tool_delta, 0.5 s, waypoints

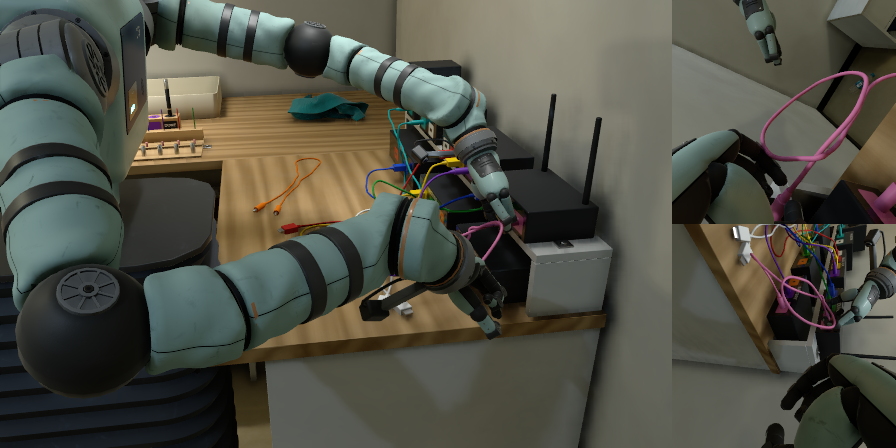R 179 410 594, 59 79 -18, 28 0 96, 8, tips 14 25 91, 15 54 92, 5 37 63. L 237 411 841, 30 95 -5, -18 11 98, 9, tips 15 -24 91, 15 -55 92, 5 -36 62. Base. Camera 531, -1 43 90, 100 2 0

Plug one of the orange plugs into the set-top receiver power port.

R500500500500500500501t500499500i500500500m500499500 L523503467500500502499t500499500i500500500m499500500 B500500500
